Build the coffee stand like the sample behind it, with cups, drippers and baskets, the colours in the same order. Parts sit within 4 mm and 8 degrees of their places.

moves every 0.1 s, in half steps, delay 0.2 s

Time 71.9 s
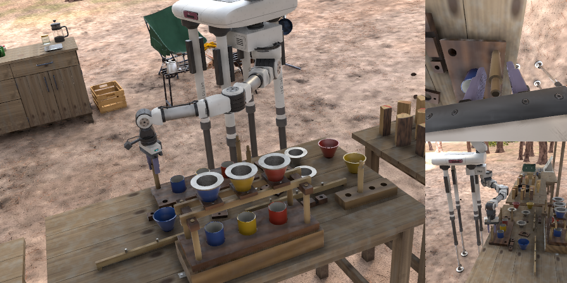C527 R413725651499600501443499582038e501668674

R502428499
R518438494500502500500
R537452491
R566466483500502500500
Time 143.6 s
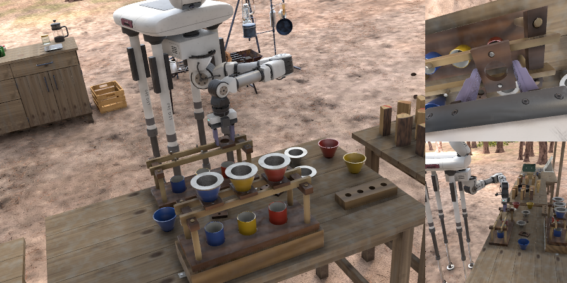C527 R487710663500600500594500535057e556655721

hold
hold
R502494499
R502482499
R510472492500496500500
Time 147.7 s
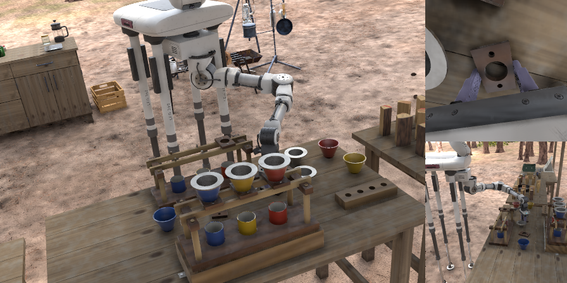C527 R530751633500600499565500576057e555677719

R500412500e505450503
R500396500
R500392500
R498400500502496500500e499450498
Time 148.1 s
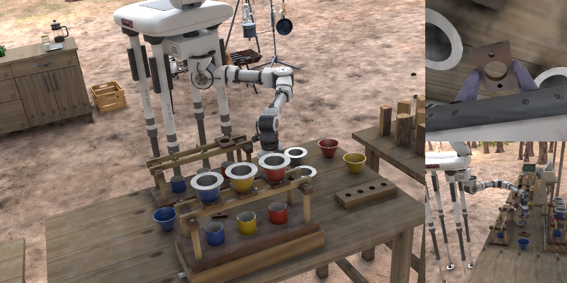C527 R530733634501600499565500576057e557667720

R487414503502486500500e498454500
R474428506500472500500e497462497
R462444511500458500500e498466501
R453454513500448502500e496468499
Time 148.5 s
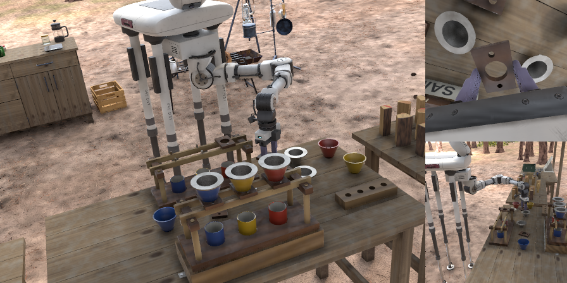C527 R527714634501600499557500582057e556658720

R447462514500442502500e494472492
R445466515502438500500e494472492
R442472517502438500500e492474490
R444476517500438500500e492472492
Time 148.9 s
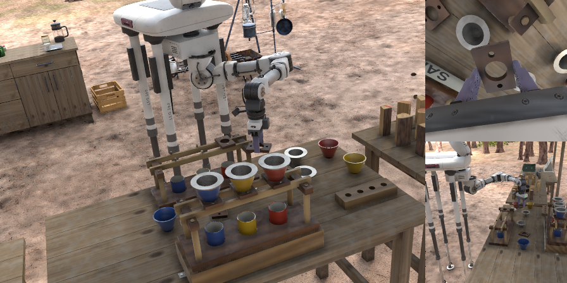C527 R516705637500600500519500598057e555651719

R444478517500436500500e492474492
R444478517500436500500e488470489
R442482517500438500500e487470486
R443484515500438502500e487470486
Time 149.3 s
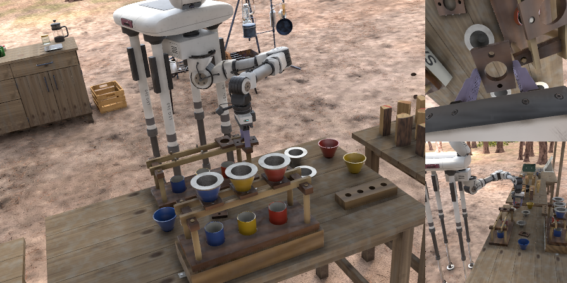C527 R504700641501600500472500596057e553645717

R445486515500436502500e485470486
R444488517502436500500e483470484
R444488517502438500500e482468483
R442490517500438500500e487488478
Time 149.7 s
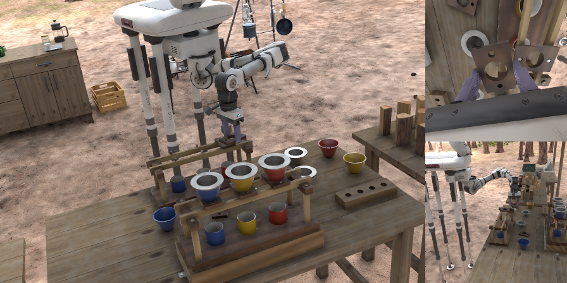C527 R492697645501600500432500573057e550638714

R442494517500438500500e490504475
R445496515500436502500
R445496515500436502500e486498474
R444498517500438500500e485506468
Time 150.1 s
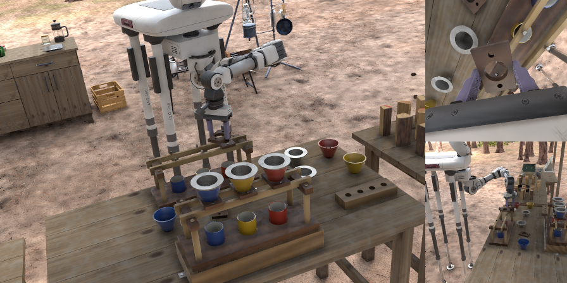C527 R480696648500600500406500535057e547636709

R446504518502440500500
R449508514502444500500e483506469
R455510514500450500500e485516469
R462516511500456500500e488512474
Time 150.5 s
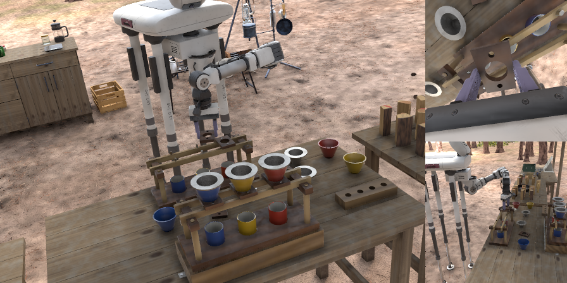C527 R468696652500600501400500492057e543636702

R471524507500466502500
R478530507500476502500
R487530503500488500500
R496524501
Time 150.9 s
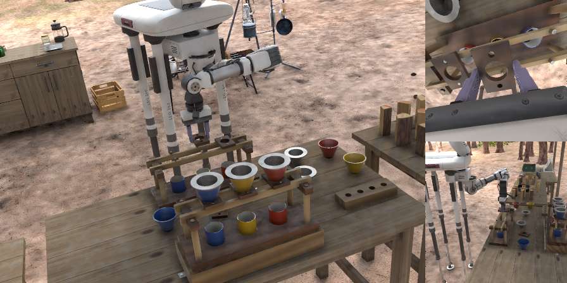C527 R462701654499600500406499466057e541638698

R500514500
hold
R500500500
hold
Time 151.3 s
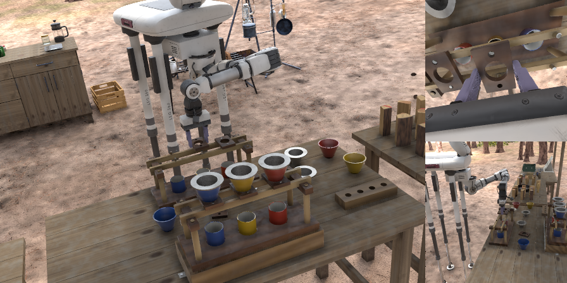C527 R461704654500600501406500465057e541640697

hold
R500502500
R500504500
R500506500
R500508502500502500500
R500510502
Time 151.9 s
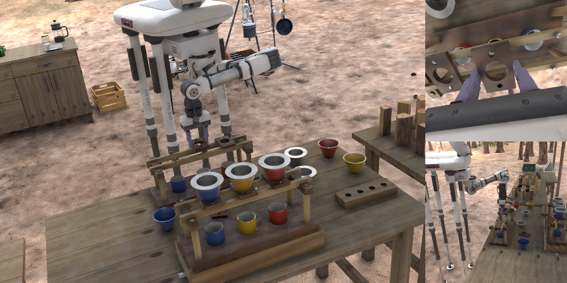C527 R461705654500600501406500465057e541640696

R500510500
R500510500
R500510500
R500510500
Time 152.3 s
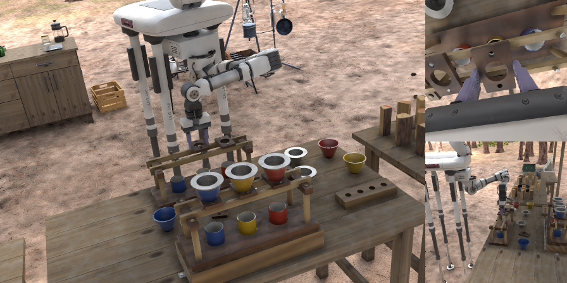C527 R461707654500600501406500466057e541641696

R500510500
R500512500
R500510500
R500506500e496494499
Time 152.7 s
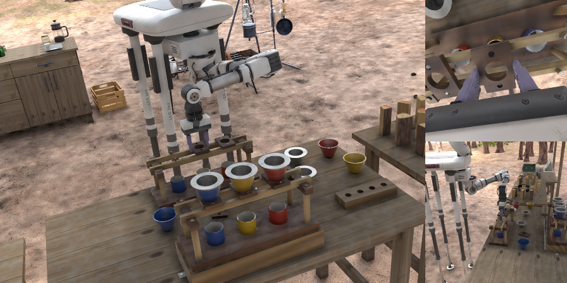C527 R461710654500600501406500466057e541643696

Re498490501
hold
hold
R500500500500500500517
